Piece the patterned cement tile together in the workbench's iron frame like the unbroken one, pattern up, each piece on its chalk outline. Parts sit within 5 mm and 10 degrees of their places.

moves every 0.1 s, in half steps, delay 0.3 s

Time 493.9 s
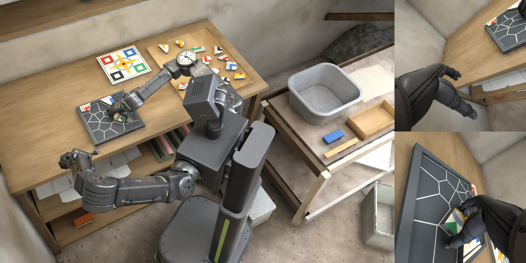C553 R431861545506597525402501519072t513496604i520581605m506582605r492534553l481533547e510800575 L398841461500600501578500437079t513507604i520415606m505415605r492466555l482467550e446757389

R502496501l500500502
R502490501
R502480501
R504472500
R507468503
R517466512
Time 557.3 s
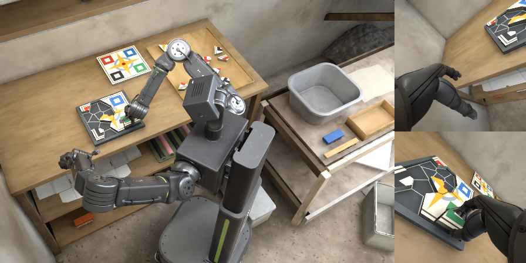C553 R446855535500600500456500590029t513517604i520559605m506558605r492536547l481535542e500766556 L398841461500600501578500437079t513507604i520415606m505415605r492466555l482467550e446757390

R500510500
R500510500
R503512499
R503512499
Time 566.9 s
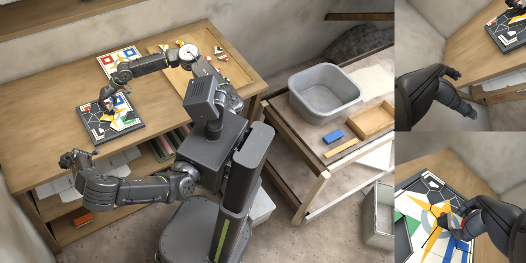C553 R417853553502600500408501462029t513517604i520557605m505560605r492535547l482535543e512793576 L398841461500600501578500437079t513507604i520415606m505415605r492466555l482467550e447756390

R490504493501496503500
hold
hold
hold
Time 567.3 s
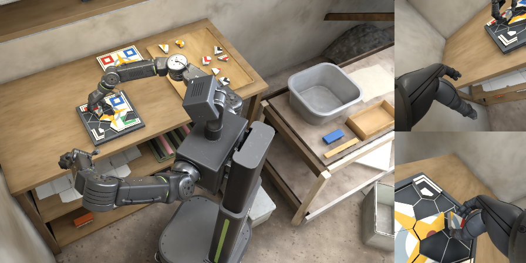C553 R407855547501600499412500453029t513517604i520557605m505560605r492535547l482535543e500799567 L398841461500600501578500437079t513507604i520415606m505415605r492466555l482467550e447756390

R502498501
hold
hold
hold
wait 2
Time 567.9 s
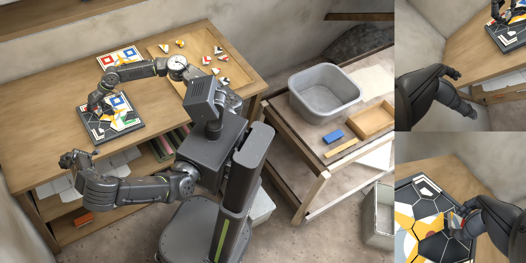C553 R406855548500600500412500452029t513517604i520557605m505560605r492535547l482535543e499800566 L398841461500600501578500437079t513507604i520415606m505415605r492466555l482467550e447756390

hold
hold
R506498502
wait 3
R505502498
R508506497
R510512498
R507514499
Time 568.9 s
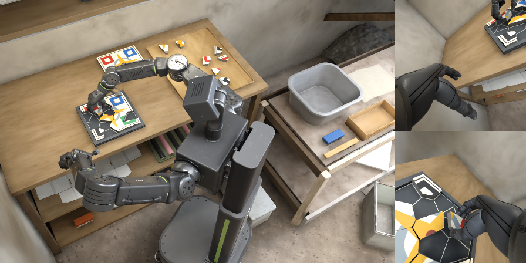C553 R407855548500600500412500452029t513517604i520557605m505560605r492535547l482535543e500800567 L398841461500600501578500437079t513507604i520415606m505415605r492466555l482467550e447756390

R504518500
R503520499
R503516499
R503510499i499492498m500491497r500501500
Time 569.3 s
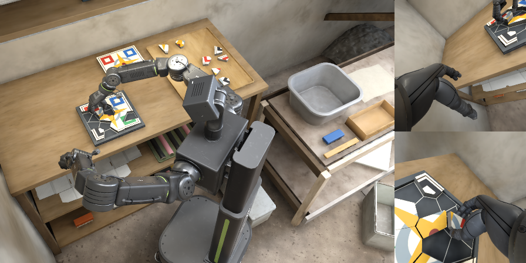C553 R408857548500600500412500452029t513517604i520557605m505560605r492535547l482535543e500801567 L398841461500600501578500437079t513507604i520415606m505415605r492466555l482467550e447756390

hold
hold
hold
Rt501512498i499494499m500493498
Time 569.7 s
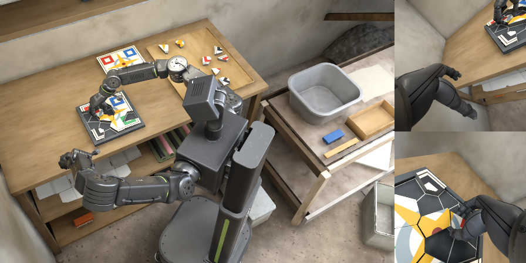C553 R408860547500600500412500452029t513517604i520557605m505560605r492535547l482535543e500802567 L398841461501600501578500437079t513507604i520415606m505415605r492466555l482467550e447756390

Rt500504499i500498499m500498499
Rt500499500i500501500m500501500
Rt500499500
Rt500499500i500502500m500502500
Rt500498500i500503500m500503500
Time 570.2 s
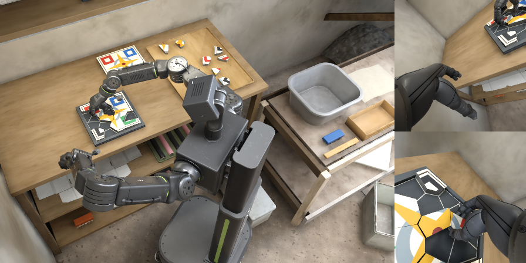C553 R408861547500600500412500452030t513516604i520557606m505560605r492536547l482535543e500803567 L398841461500600501578500437079t513507604i520415606m505415605r492466555l482467550e447756390

Rt500495500i500507500m500506500r500499501l500500501
Rt500490500i500513500m500510500r500499504l501498502
Rt500487500i500516500m500513500r500499503l500499504
Rt500492500r500499506l500499503
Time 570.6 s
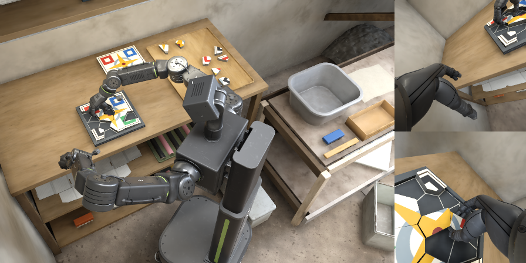C553 R408861547500600500412500452034t513514604i520559605m505562605r492536547l482535543e500803567 L398841461500600501578500437079t513507604i520415606m505415605r492466555l482467550e447756390

hold
Rl500500503
Rr500500502
hold
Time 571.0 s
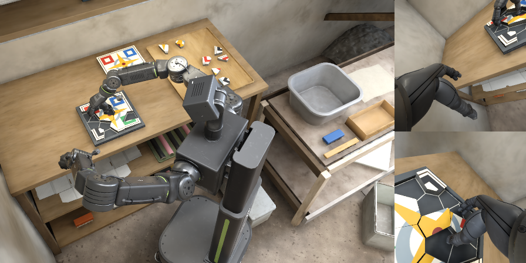C553 R408861547500600500412500452060t513502605i520575606m505575606r492534551l482533546e500803567 L398841461500600501578500437079t513507604i520415606m505415605r492466555l482467550e447756390

Rl500500501
Rl501500501
R504494500
R504486500
R504478500e500484500
R506470502
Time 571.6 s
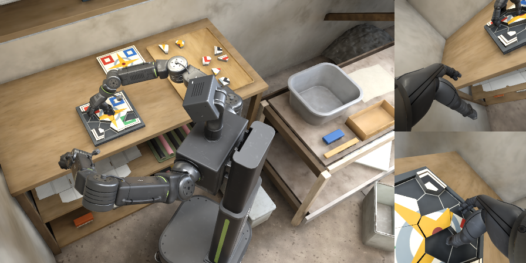C553 R408861547500600500412500452063t513502604i520577605m505577605r492534555l482533549e500803567 L398841461500600501578500437079t513507604i520415606m505415605r492466555l482467550e447756390

R509466504
R525468513502498501500
R543472523
R569478536504498502500
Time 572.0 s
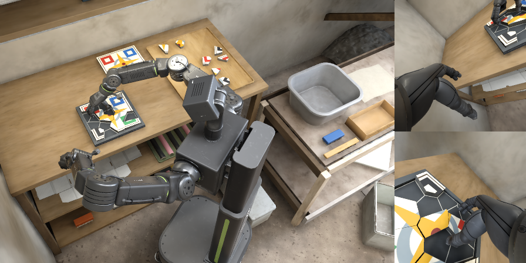C553 R408857547500600500412500452063t513502604i520577605m505577605r492534555l483533550e500800567 L398841461500600501578500437079t513507604i520415606m505415605r492466555l482467550e446756390

R590482549504498502500
R611490561506498502500e606484563
R623496568506498502500e616486559
R629498570506498502500e626494552
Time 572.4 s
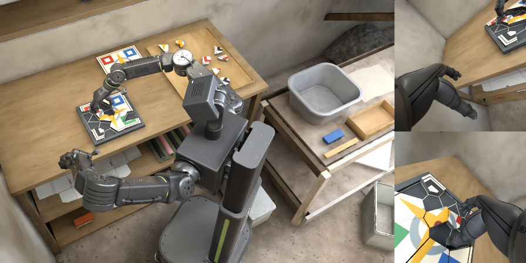C553 R414853551499600501412500452063t513502604i520577605m505577605r492534555l483533550e507796573 L398841461501600501578500437079t513507604i520415606m505415605r492466555l482467550e446756390

R630498571506498502500e628500542 Le496506498
R630500571506498502500e633504531
R630502571506498502500e633508520
R630500571504498502500
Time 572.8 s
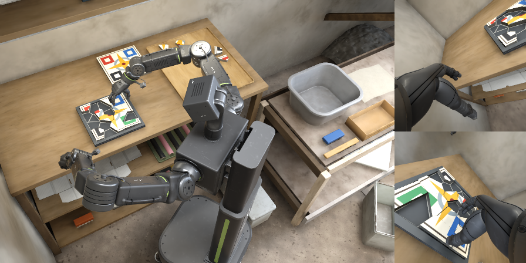C553 R435851563497600505413499451063t513502604i520577605m505577605r492534555l483533550e528794584 L398841461501600501577500437079t513507604i520415606m505415605r492466555l482467550e446756390

R630502571504498502500
R630500571506498502500
R630500571506496501500
R630500571506496501500
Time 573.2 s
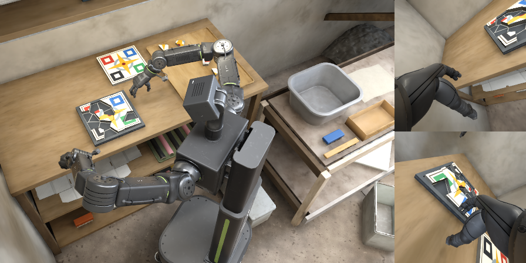C553 R458851577494599508413499450063t513502604i520577605m505577605r492534555l483533550e552795589 L398841461501600501577500437079t513507604i520415606m505415605r492466555l482467550e446757390

R629500570506498501500
R629500570506498502500
R630500573506498502500
R630500573506498502500
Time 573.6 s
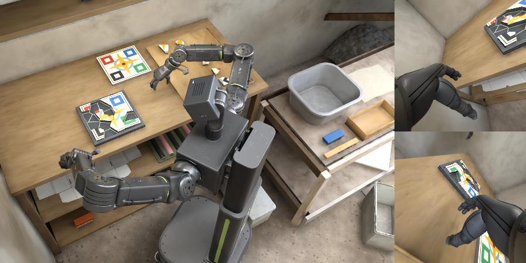C553 R481851590492599512414499448063t513502604i520577605m505577605r492534555l483533550e575799586 L398841461500600501578500437079t513507604i520415606m505415605r492466555l482467550e446757390

R630502573506498502500e566518457
R630500571507498503500
R630502571507498503500
R630508571506498501500
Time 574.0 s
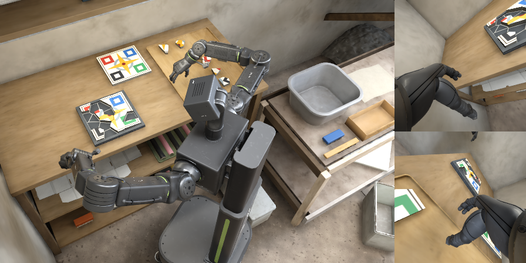C553 R503852603490598515415499447063t513502604i520577605m505577605r492534555l483533550e592801579 L398841461500600501578500437079t513507604i520415606m505415605r492466555l482467550e446757390

R629512570506498501500
R619520566506498501500
R606524558506498502500
R583522544
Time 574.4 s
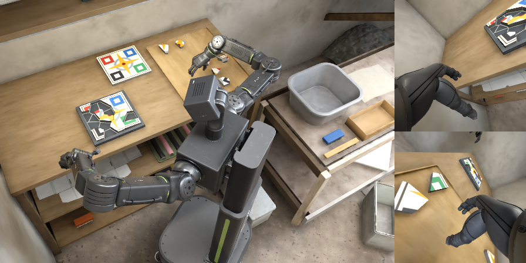C553 R526852617487597518416499446063t513502604i520577605m505577605r492534555l483533550e602804572 L398841461500600501578500437079t513507604i520415606m505415605r492466555l482467550e446757390

R560518532
R536510518503500499500
hold
hold
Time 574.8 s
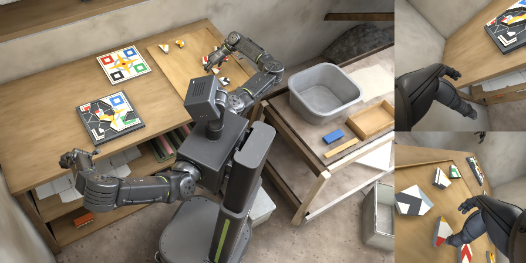C553 R545856628485597521416499445063t513502604i520577605m505577605r492534555l483533550e605805570 L398840461500600501578500437079t513507604i520415606m505415605r492466555l482467550e446757390

hold
hold
hold
hold
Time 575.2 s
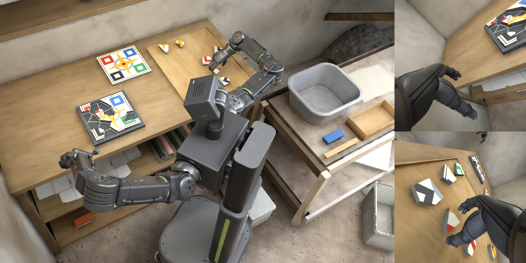C553 R550858630485597522416500445063t513502604i520577605m505577605r492534555l483533550e605805570 L398841461500600501578500437079t513507604i520415606m505415605r492466555l482467550e446757390

R497498497
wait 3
R502506496t500503500i500498500m500497500
R502514494t500505500i500496500m500495500
R502522494t500505500i500496500
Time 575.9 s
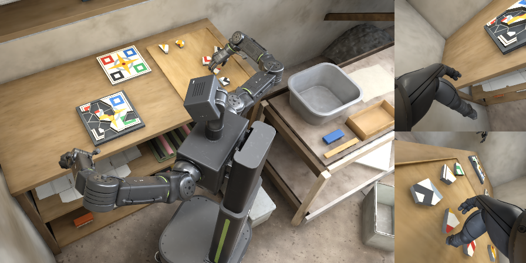C553 R549858630485597522416500445063t513502604i520577605m505577605r492534555l483533550e605805570 L398841461500600501578500437079t513507604i520415606m505415605r492466555l482467550e446757390

R502522494t500505500i500496500m500495500
R502516496t500504500i500496500m500495500
R501510498t500504500i500495500m500495500
Rt500504500i500495500m500495500
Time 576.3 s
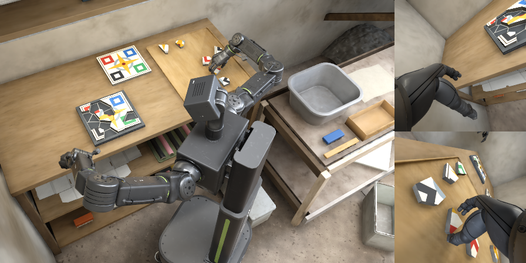C553 R550861629485597522416500445054t513506605i520573605m505572606r492534555l483533550e605805570 L398841461500600501578500437079t513507604i520415606m505415605r492466555l482467550e446757390

Rt500504500i500495500m500495500
Rt500504500i500495500m500495500
Rt500499500i499500500m500497500
Rt500506500i499498500m500498499
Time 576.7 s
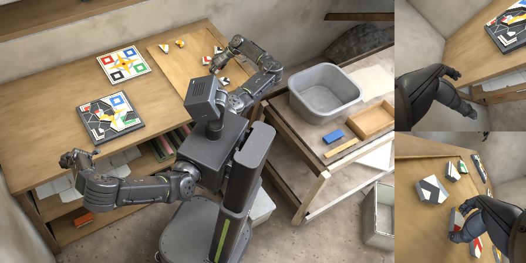C553 R550863630485597522416500445044t513510605i520568605m505567606r492534555l483533550e604805570 L398841461500600501578500437079t513507604i520415606m505415605r492466555l482467550e446757390

Rt501512498i499496499m500496498r500500498l500500498
Rt501517498i500493499m500494498
Ri500493499m500493498r500500497l500500498
Rt501515498i500491499m500491498l500500498
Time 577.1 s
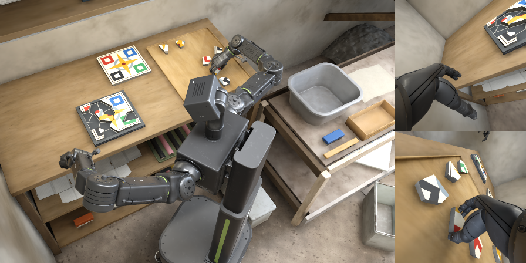C553 R550863630485597522416500445043t513510605i520567606m505565605r492534555l483533550e604805570 L398841461500600501578500437079t513507604i520415606m505415605r492466555l482467550e446757390

Ri499491499r500500498
R502486496r500500498l500500498
R502474496
R501464498t501516497r500500498l500501498
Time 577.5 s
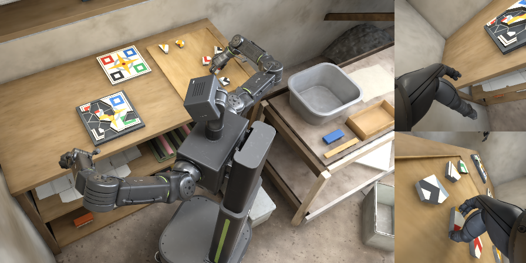C553 R550863630485597522416500445041t513512605i520566605m506564605r492534552l482533547e604805570 L398841461500600501578500437079t513507604i520415606m505415605r492466555l482467550e446757390

R501458498
R501458498r500500498l500501498e503484499
R501460498e503480499
R501470498e502478501
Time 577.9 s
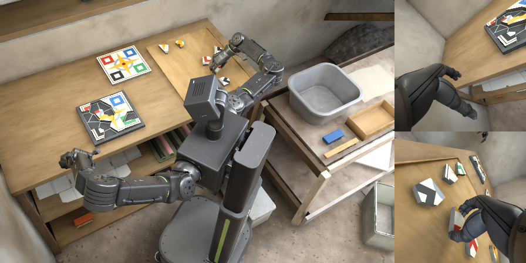C553 R550858629485596522416500445040t513512605i520566605m506564605r492534550l482534545e605805569 L398841461500600501578500437079t513507604i520415606m505415605r492466555l482467550e446757390

R499480497r499501499l500501499
hold
hold
R502496496
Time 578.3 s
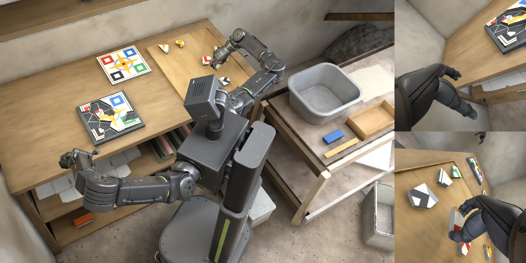C553 R550852630485596522416500445040t513512604i520566605m506564605r492534549l482535543e605802569 L398841461500600501578500437079t513507604i520415606m505415605r492466555l482467550e446757390

Rr500501499
hold
R501498498 B500501501
B504509508
B510523521
B514535532
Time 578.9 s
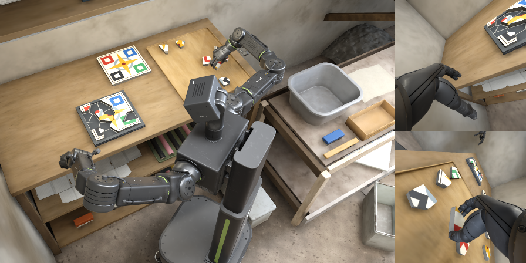C553 R550851629485597522416500445040t513512604i520566605m506564605r491535547l482535543e606801569 L398840461500600501578500437079t513507604i520415606m505415605r492466555l482467550e446757390

B516540535
B514535530
B509522519
B503504510
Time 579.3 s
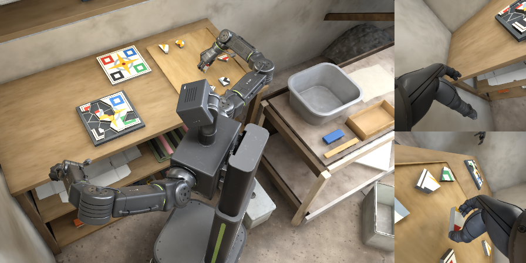C553 R528852622484597520421499439040t513512604i520566605m506564605r491535547l482535543e592801566 L389841444500600500582500442079t513507604i520415606m505415605r492466555l482467550e443758378

B502485513
B504469524
B506460534
B507459537
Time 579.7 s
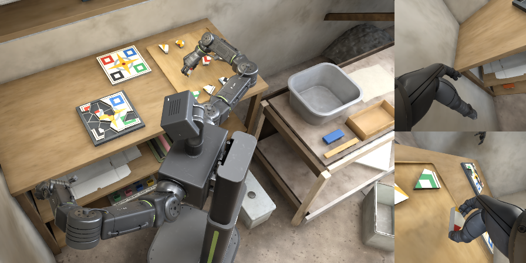C553 R512851615483596520424500435040t513512604i520566605m506564605r491535547l482535543e576801563 L383841429501600501585500447079t513507604i520415606m505415605r492466555l482467550e440757365

B507465532
B504477520
hold
hold
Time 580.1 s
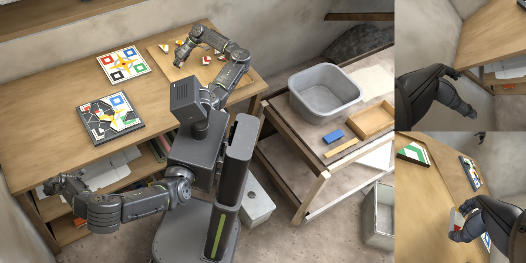C553 R499852631481597518431499428040t513512604i520566605m506564605r491535547l482535543e568801582 L389841433500600500590500456079t513507604i520415606m505415605r492466555l482467550e451757373

hold
hold
hold
hold
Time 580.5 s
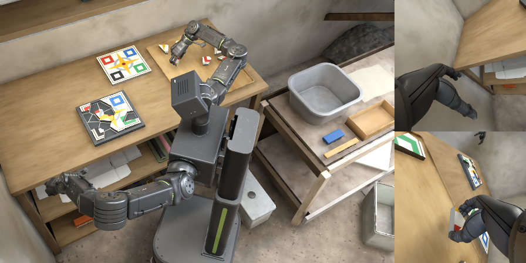C553 R496851633480596518433500426040t513512604i520566605m506564605r491535547l482535543e565801589 L390841433500600501591500458079t513507604i520415606m505415605r492466555l482467550e455758375

hold
hold
hold
hold
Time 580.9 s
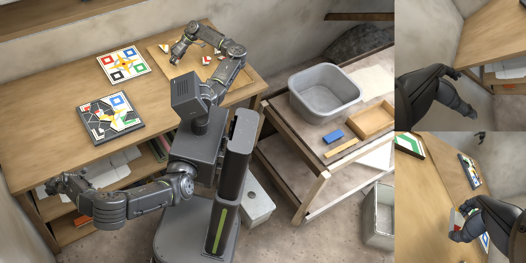C553 R496852634480597517432499426040t513512604i520566605m506564605r491535547l482535543e565801589 L390840434500600500591500458079t513507604i520415606m505415605r492466555l482467550e455757376

hold
R483498480500494500500
R461496459500488500500
R431496431500480500500
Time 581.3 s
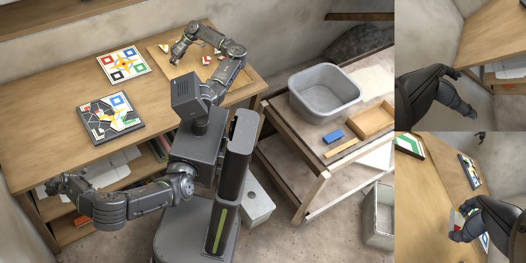C553 R496851633480597517432500426040t513512604i520566605m506564605r491535547l482535543e565801589 L390841433500600501591500458079t513507604i520415606m505415605r492466555l482467550e455757376

R409496413500474500500
R397496401500472500500
R392496397500470500500
R393498395499470502500
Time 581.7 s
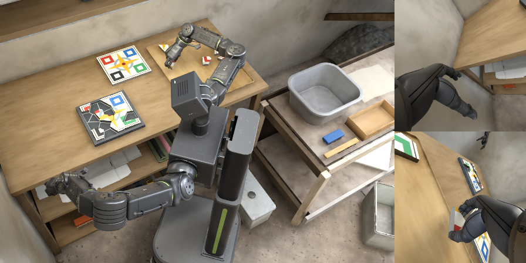C553 R487851625479597516439500421040t513512604i520566605m506564605r491535547l482535543e563801590 L390840433500600501591500458079t513507604i520415606m505415605r492466555l482467550e455757376

R393498395499468502500
R393498395499468502500
R393496395499468502500
R393496395499470502500
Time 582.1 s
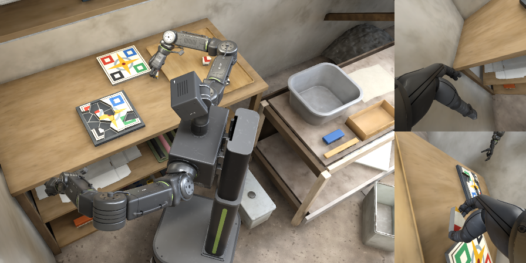C553 R468851607477597512455500411040t513512604i520566605m506564605r491535547l482535543e554800593 L390841433500600501591500458079t513507604i520415606m505415605r492466555l482467550e455757376

R393496395500470500500
R392498397500470500500e378498504
R392498397499470502500e372496495
R394498398501470503500e367494484
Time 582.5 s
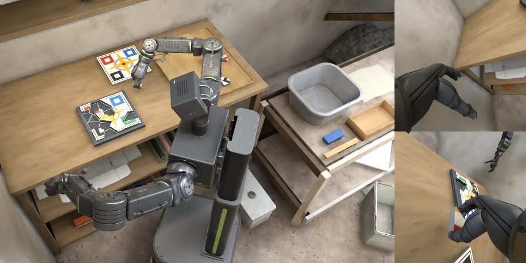C553 R448851588475597507473500404040t513512604i520566605m506564605r491535547l482535543e538801597 L390841433500600501591500458079t513507604i520415606m505415605r492466555l482467550e455757376

R394498398501470503500e362498471
R394500398499470502500e363502459
R394506398499470502500e362508445
R401512405499472502500e374514437
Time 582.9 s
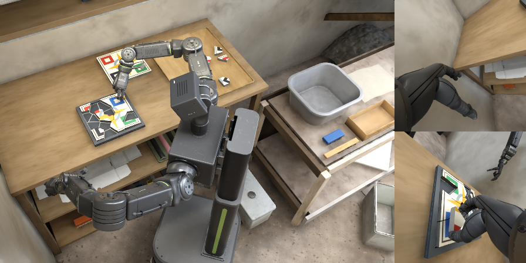C553 R429851569475597502492500400040t513512604i520566605m506564605r491535547l482535543e515800596 L390841433500600501591500458079t513507604i520415606m505415605r492466555l482467550e455757376

R414516415501476503500m499493499r500501500e387514434
R434514435501480503500
R452510453501486503500
R474506474
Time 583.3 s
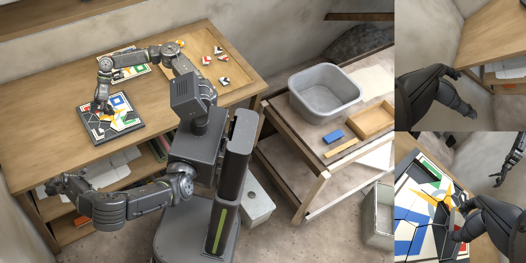C553 R410853551475597497510499401040t513512604i520566605m506564605r491535547l482535543e491801587 L390841433500600501591500458079t513507604i520415606m505415605r492466555l482467550e455757376

hold
R501498498500500500500
hold
hold
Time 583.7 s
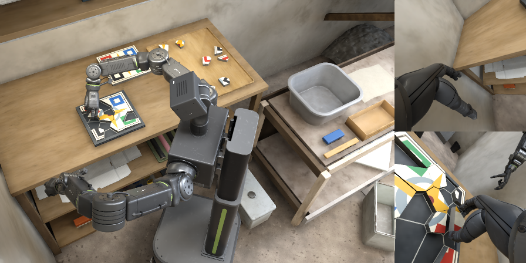C553 R402855543475597495518500402040t513512604i520566605m505564606r492536547l482535543e478803579 L390841433500600501591500458079t513507604i520415606m505415605r492466555l482467550e455757376

R502498501
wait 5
R504500502
hold
hold
R502498501
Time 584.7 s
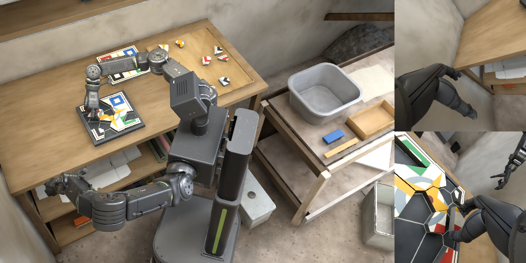C553 R401855543475597495518500402040t513512604i520566605m505564606r492536547l482535543e478803578 L390841433500600501591500458079t513507604i520415606m505415605r492466555l482467550e455757376

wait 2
R500504500501496503500
R498508499501494503500
R500514500
R500516500
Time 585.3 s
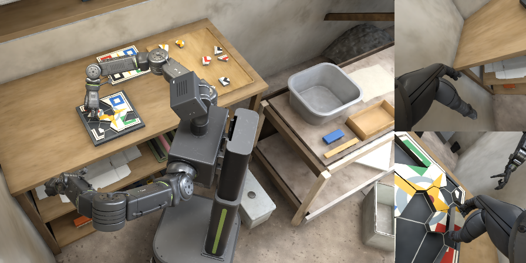C553 R402855543475597495518500402040t513512604i520566605m505564606r492536547l482535543e478803578 L390841433500600501591500458079t513507604i520415606m505415605r492466555l482467550e455757376

R502520501
R502520501
R502516501
R503510499
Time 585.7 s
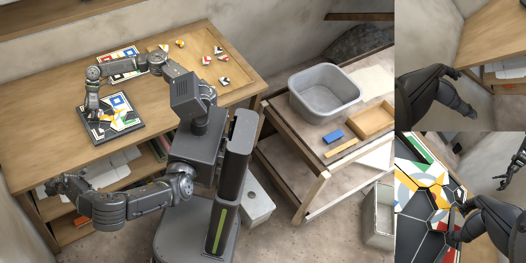C553 R401858543474596495521501402040t513512604i520566605m505564606r492536547l482535543e477805578 L390841433500600501591500458079t513507604i520415606m505415605r492466555l482467550e455757376

R503504499
hold
hold
Rt500508499i500496500m500496499
